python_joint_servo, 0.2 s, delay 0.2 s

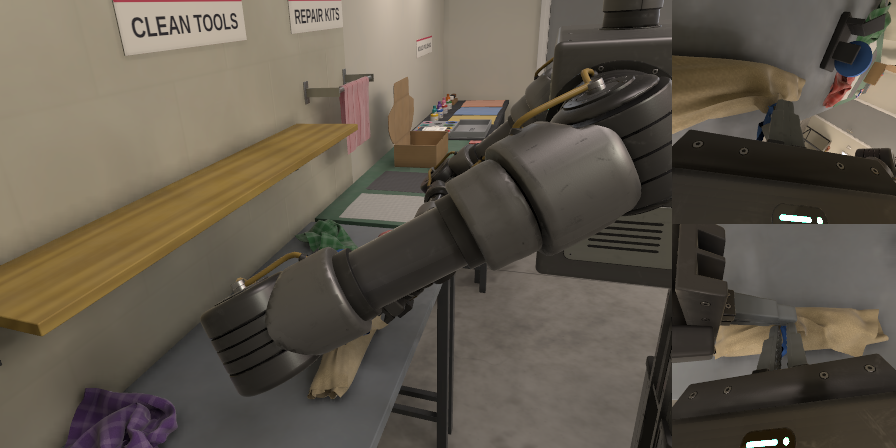R joints 47 18 -95 114 -14 -89 -77, 452 -17 76, 70 11 -71, 16 -99 0, 9. L joints 63 27 -101 97 -22 -8 -28, 478 -18 75, 11 -74 -67, 10 -66 75, 0. Torso joints 885. Base. Camera 128 759 637, 38 -84 -38, -92 -38 -8
right.servo_j([0.820, 0.311, -1.662, 1.982, -0.251, -1.556, -1.341])
right.gripper.move(0.009)
left.servo_j([1.102, 0.463, -1.757, 1.697, -0.392, -0.144, -0.496])
left.gripper.move(0.000)
torso.move(0.885)
base.move(0.000, 0.000, 0.000)

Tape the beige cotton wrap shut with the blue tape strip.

right.servo_j([0.845, 0.302, -1.714, 1.956, -0.248, -1.534, -1.293])
left.servo_j([1.084, 0.456, -1.762, 1.669, -0.380, -0.134, -0.518])
